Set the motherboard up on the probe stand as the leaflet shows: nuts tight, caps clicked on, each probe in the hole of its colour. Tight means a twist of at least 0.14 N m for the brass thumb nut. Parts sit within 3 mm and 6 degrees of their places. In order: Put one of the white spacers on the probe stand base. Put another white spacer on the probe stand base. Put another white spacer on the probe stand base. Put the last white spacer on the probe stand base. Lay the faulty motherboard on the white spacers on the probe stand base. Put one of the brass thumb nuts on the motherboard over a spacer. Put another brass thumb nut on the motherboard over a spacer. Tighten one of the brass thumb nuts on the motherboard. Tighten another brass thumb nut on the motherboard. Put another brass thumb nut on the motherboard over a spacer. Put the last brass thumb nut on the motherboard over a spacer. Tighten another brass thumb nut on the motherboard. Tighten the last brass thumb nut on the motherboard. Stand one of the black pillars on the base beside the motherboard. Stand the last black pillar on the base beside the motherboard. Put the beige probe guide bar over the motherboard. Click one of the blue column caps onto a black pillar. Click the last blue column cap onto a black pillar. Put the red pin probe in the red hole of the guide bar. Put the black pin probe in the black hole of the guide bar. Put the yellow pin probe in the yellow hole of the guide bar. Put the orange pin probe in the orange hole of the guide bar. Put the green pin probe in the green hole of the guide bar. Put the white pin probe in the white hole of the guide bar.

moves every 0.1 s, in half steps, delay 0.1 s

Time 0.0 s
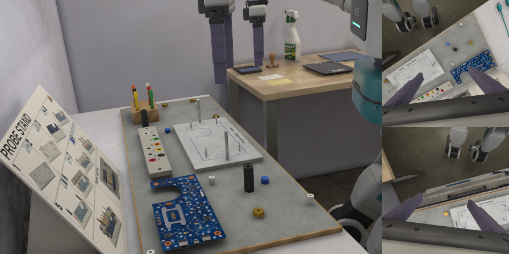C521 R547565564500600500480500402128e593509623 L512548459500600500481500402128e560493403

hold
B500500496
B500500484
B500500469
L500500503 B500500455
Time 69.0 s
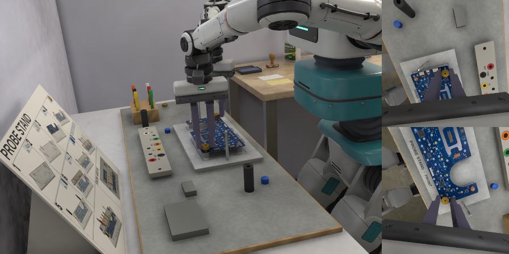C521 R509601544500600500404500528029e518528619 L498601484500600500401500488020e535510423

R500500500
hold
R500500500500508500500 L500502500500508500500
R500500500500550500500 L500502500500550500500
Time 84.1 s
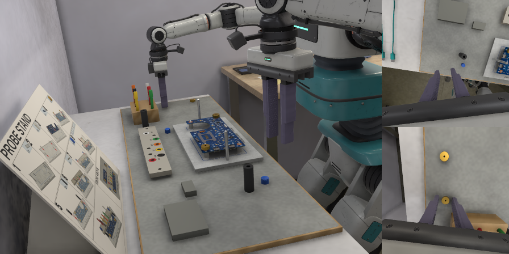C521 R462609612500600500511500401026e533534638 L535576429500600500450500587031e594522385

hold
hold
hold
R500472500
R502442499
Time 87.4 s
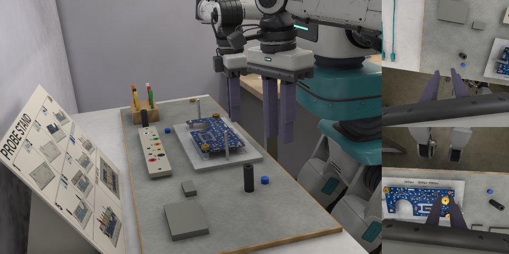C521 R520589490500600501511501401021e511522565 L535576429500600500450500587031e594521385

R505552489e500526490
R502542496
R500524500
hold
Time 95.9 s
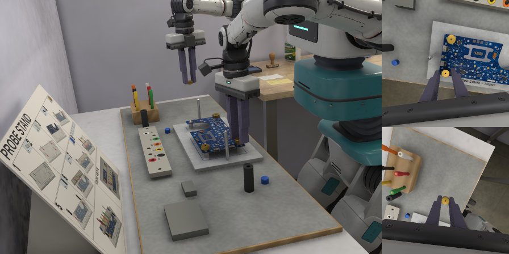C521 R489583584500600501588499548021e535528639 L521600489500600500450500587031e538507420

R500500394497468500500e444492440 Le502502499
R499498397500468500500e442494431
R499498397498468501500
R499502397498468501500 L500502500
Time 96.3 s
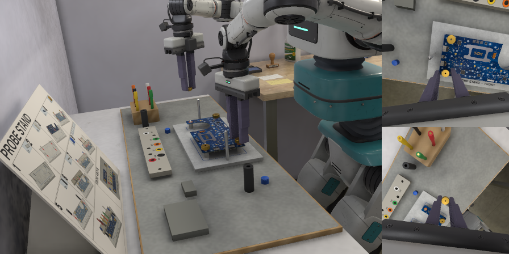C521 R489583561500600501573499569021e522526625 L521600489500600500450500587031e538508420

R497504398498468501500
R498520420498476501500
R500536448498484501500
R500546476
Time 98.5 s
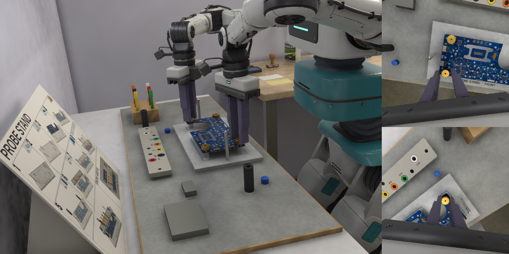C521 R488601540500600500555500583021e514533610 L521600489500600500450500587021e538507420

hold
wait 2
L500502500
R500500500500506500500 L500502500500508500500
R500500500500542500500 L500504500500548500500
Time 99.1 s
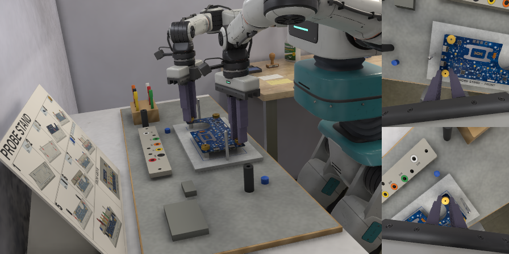C521 R488601540500600500557500582021e514533610 L521600489500600500452500588020e538508420

R500500500500580500500 L500504500500592500500
R500500500500596500500 L500502500500612500500e498510497
R500500500500598500500 L500502500500616500500
R500500500500600500500 L500502500500616500500
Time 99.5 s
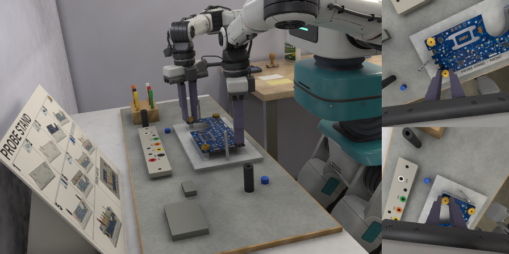C521 R488601540500600500596500530021e514534611 L521600489500600500527500596020e538510419

R500500500500600500500e500502500 L497502500500616500500
R500500500500600500500 L498502501500616500500
R500500500500600500500 L498502501500616500500e498506501
R500500500500600500500e500500500 L498502501500616500500
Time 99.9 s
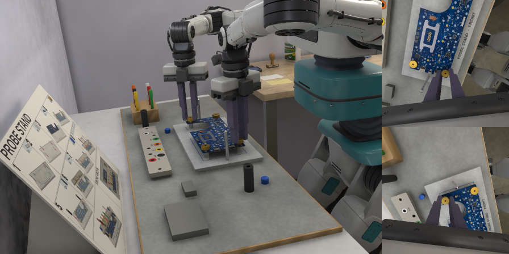C521 R488601540500600500590500456021e514535611 L521600489500600500591500541020e538512419

R500500500500600500500 L498502501500616500500
R500500500500600500500 L498502501500616500500
R500500500500600500500e500500500 L498502501500616500500
R500500500500600500500 L498502501500616500500
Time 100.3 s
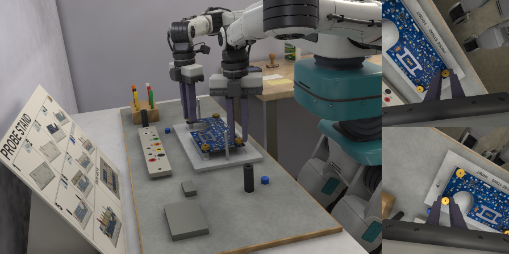C521 R488601540500600500535500406021e514535611 L521600489500600500590500456020e537514418

R500500500500600500500 L498502501500616500500e498508501
R500500500500600500500 L498502501500616500500
R500500500500600500500e499496498 L498502501500614500500
R500500500500600500500 L498502501500614500500e498506501
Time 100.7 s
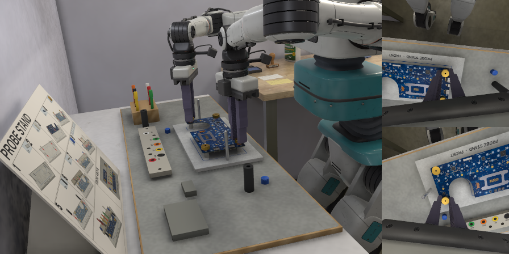C521 R488601540500600500461500408021e514536611 L521600489500600500524500403020e537516418

R500500500500600500500 L498502501500616500500
R500500500500600500500 L498502501500616500500
R500500500500600500500 L500502500500616500500e500504497
R500500500500600500500 L500502500500616500500
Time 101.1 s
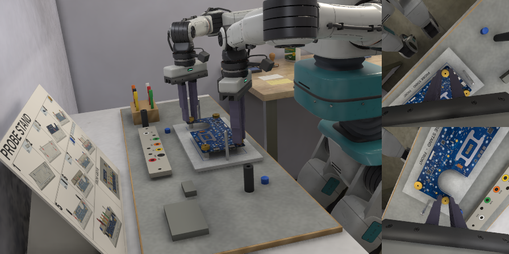C521 R488601540500600500408500460021e514536611 L521600489500600500441500419020e537517417

R500500500500592500500 L500502500500608500500
R500500500500558500500 L500502500500566500500
L500502500500524500500
hold
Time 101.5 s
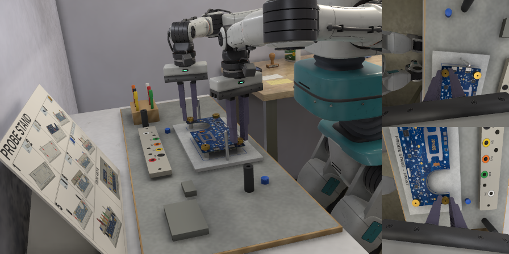C521 R488601540500600500400500504021e514537610 L521600489500600500409500459020e537518417

hold
R500500500500500500510 L500502500500498500510
R500500500500500500509 L500502500500498500509
hold
hold
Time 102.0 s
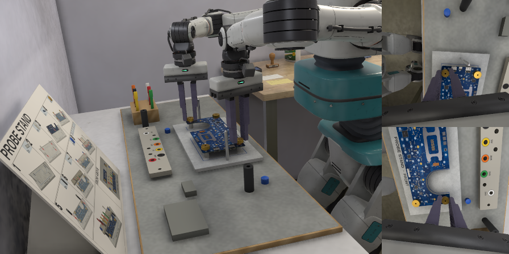C521 R488601540500600500400500504024e514537610 L521601489500600500409500459030e537519417

R500500500500492500500 L500498500500492500500
R500500500500452500500 L500498500500450500500e502492499
R500500500500408500500e499492498 L498500501500406500500
R500500500500386500500 L498500501500386500500
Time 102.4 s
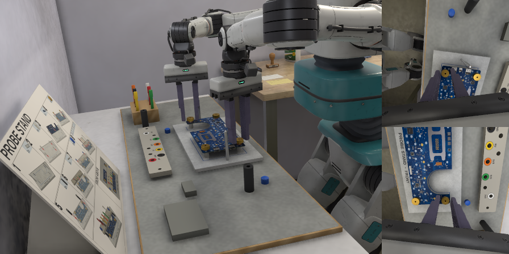C521 R488601540500600500402500479031e514536610 L521600489500600500422500437029e537517418

R500500500500382500500 L500500500500382500500
R500500500500382500500e500494500 L500500500500382500500e501490502
R500500500502382499500 L500500500500382500500
R500500500500382500500 L500500500500382500500
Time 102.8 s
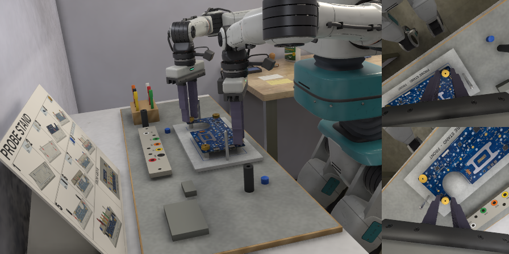C521 R488601540499600500455500411030e514535610 L520600489500600500500500400029e537516418

R500500500500382500500 L500500500500382500500
R500500500500382500500e500494500 L500500500500382500500e501488502
R500500500500382500500 L500500500500382500500
R498500501500382500500 L500500500501382502500
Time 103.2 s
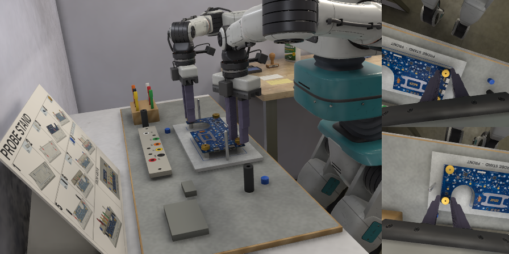C521 R488601540500600500541500409030e514535611 L520600489500600500578500437029e537514419

R498500501500382500500 L500500500501382502500
R500500500500382500500e499492498 L500500500500384500500e501488502
R502500499501382502500 L500500500500384500500
R500500500501382502500 L500500500500382500500
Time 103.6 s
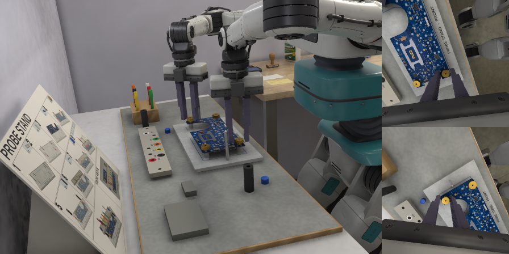C521 R488601540500600500597500475030e514534611 L520600489500600500598500520029e537512419

R500500500500382500500 L502500499500382500500e502488503
R500500500500382500500 L500500500500382500500
R500500500500382500500e500494500 L501500502500382500500
R500500500500382500500 L500500500500382500500
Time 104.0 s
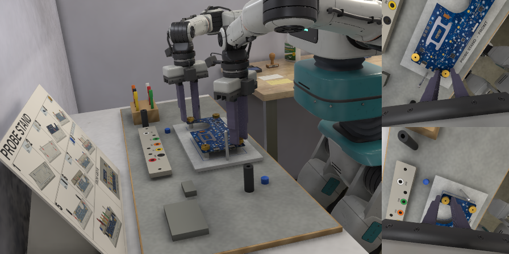C521 R488601540500600500580500560030e514534610 L521600489500600500545500589029e538510420

R500500500500382500500 L499500498500382500500
R500502500500382500500 L500500500500382500500
R499500498500382500500e500494500 L500500500500382500500e503484508
R500500500500382500500 L500500500498384501500
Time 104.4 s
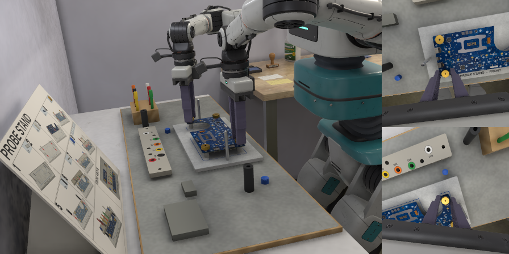C521 R488601540500600500503500600030e514533610 L521600489500600500459500591029e538508420

R500498500500382500500 L500500500498382501500
R500498500498382501500 L500500500500382500500
R500500500500390500471e500496500 L502500499500390500471
R500502500500432500500 L500500500500432500500
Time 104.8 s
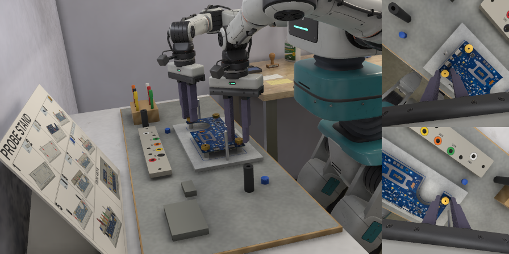C521 R488601540500600500425500566030e514533610 L520601489500600500403500526029e538505422

R500500500499476498500 L501500502500476500500
hold
L500500500
hold
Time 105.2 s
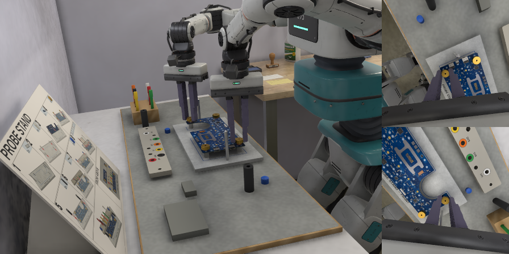C521 R488601540500600500413500549021e514533611 L521600489500600500400500506020e538505422

R500500500500508500500 L500500500500510500500
R500500500500550500500 L500500500500550500500e500502497
R500500500500594500500 L500500500500594500500
R500500500500614500500e500500500 L500500500500614500500
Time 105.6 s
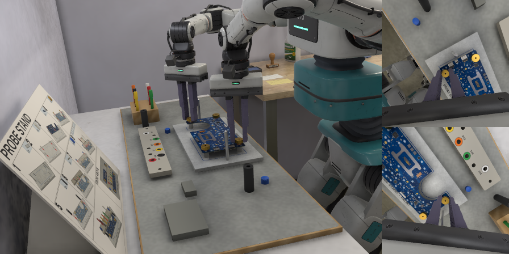C521 R488601540500600500429500570021e514534611 L521600489500600500405500531020e538506421

R500500500500618500500 L500500500500618500500
R500500500500618500500 L500500500500618500500
R500500500500618500500e499498498 L500500500500618500500e499512498
R500500500500618500500 L500500500500618500500
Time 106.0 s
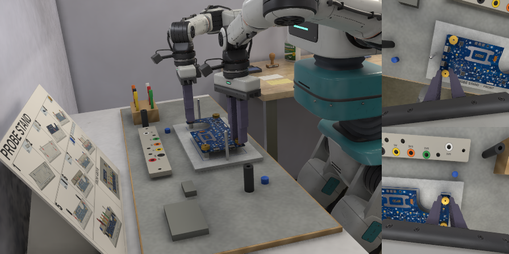C521 R488601540500600500509500600021e514534611 L521600489500600500465500594020e538509420

R500500500500618500500 L500500500500618500500
R500500500500618500500 L500500500500618500500e499508498
R500500500500618500500 L500500500500618500500
R500500500500618500500e500500500 L500500500500618500500
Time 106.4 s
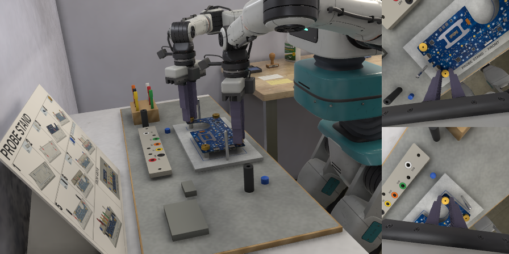C521 R488601540500600500583500555021e514534611 L521601489500600500551500586020e538511419

R500500500500618500500 L500500500500618500500
R500500500500618500500 L500500500500618500500
R500500500500618500500e499498498 L500500500500618500500e498506504
R500500500500618500500 L500500500500618500500
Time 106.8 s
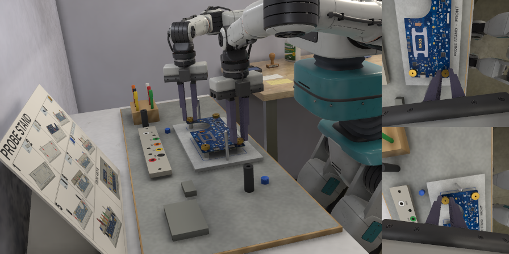C521 R488601540500600500595500470021e514534611 L521601489500600500599500515020e538513418

R499500498500620500500 L500500500500618500500
R499500498500620500500 L500500500500618500500
R499500498500618500500e500500500 L500500500500618500500e498504501
R500500500500618500500 L500500500500618500500
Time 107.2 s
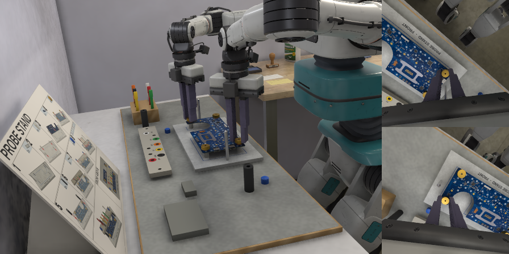C521 R488601540500600500536500407021e514535610 L521601489500600500573500432020e537515418

R500500500500618500500 L500500500500618500500
R500500500500618500500e500502500 L500500500500618500500
R500500500500618500500 L498500501500618500500e498502504
R500500500500618500500 L498500501500618500500
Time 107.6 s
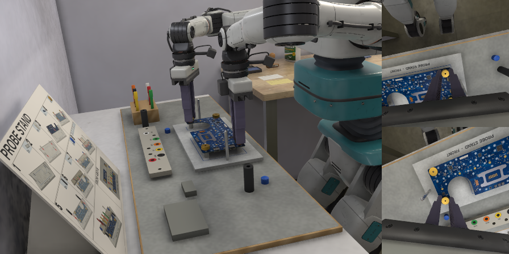C521 R488601540500600500450500414021e514536610 L521601489500600500493500400020e537517418

R500500500500618500500 L498500501500618500500
R500500500500618500500e500500500 L500500500501618502500
R500500500500610500500 L498500501501610502500
R500500500500568500500 L498500501500570500500
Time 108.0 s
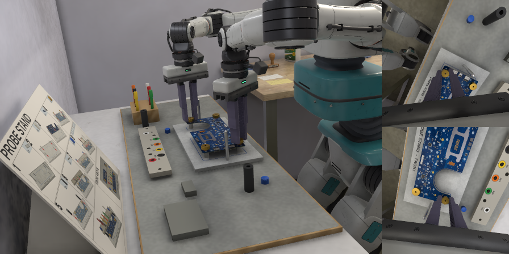C521 R488601540500600500401500484021e514536611 L521601489500600500418500442020e537519417

R500500500500524500500
L498500501500504500500
hold
hold
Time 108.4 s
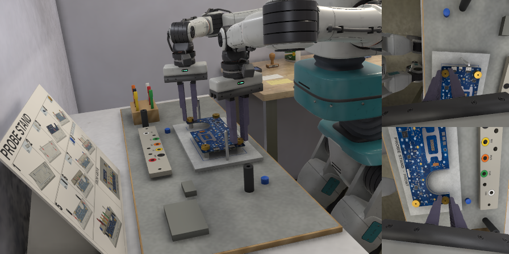C521 R488601540500600500400500505021e514537611 L521601489500600500408500461020e537519417

R500500500500500500510 L498500501500498500510
R500500500500500500509 L498500501500498500509
hold
hold
R500500500500492500500 L502500499500492500500e502492499
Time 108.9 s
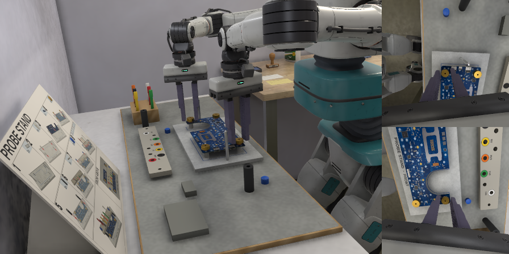C521 R488601540500600500400500505030e514537611 L520601489500600500408500461029e537519417

R500500500500450500500 L502500499500450500500e501490502
R500500500500406500500 L500500500500406500500
R500500500500386500500 L500500500500386500500
R500500500500382500500e500492500 L500500500500382500500e502492499
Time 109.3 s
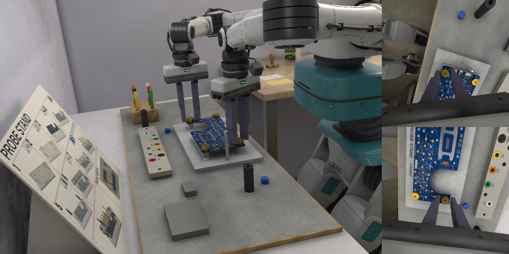C521 R488601540500600500409500458030e514537610 L520601489500600500436500423029e537518418

R500500500500382500500 L500500500500382500500
R498500501500382500500 L500500500500382500500
R500500500500382500500 L500500500500382500500e502492499
R500500500500382500500 L500500500500382500500
